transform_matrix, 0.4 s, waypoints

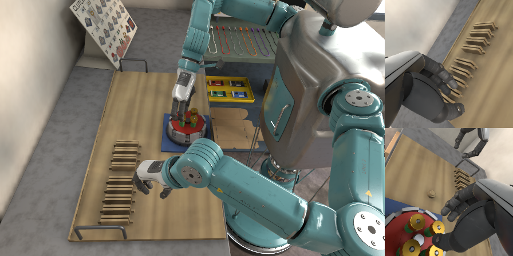R 469 58 977, 0 0 -100, 43 90 0, 32, tips 15 23 125, 23 70 126, 7 70 125. L 539 338 975, 0 1 -100, -90 44 0, 25, tips 15 -27 124, 24 -67 125, 6 -67 125. Base. Camera 508 676 1552, -8 -69 -72, -100 4 8
right matrix: -0.903 0.430 0.000 0.469 0.430 0.903 0.001 0.058 0.000 0.001 -1.000 0.977; gripper: 0.032; thumb: 0.015 0.023 0.125; index: 0.023 0.070 0.126; middle: 0.007 0.070 0.125
left matrix: -0.442 -0.897 0.002 0.539 -0.897 0.442 0.013 0.338 -0.012 0.004 -1.000 0.975; gripper: 0.025; thumb: 0.015 -0.027 0.124; index: 0.024 -0.067 0.125; middle: 0.006 -0.067 0.125
base: 0.000 0.000 0.000

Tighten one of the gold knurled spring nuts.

right matrix: -0.903 0.429 0.000 0.469 0.429 0.903 0.002 0.058 0.001 0.002 -1.000 0.975; gripper: 0.025; thumb: 0.015 0.027 0.123; index: 0.023 0.067 0.125; middle: 0.007 0.066 0.124
left matrix: -0.451 -0.893 0.005 0.539 -0.893 0.451 0.014 0.338 -0.015 0.002 -1.000 0.976; gripper: 0.026; thumb: 0.015 -0.026 0.124; index: 0.023 -0.067 0.126; middle: 0.006 -0.066 0.125
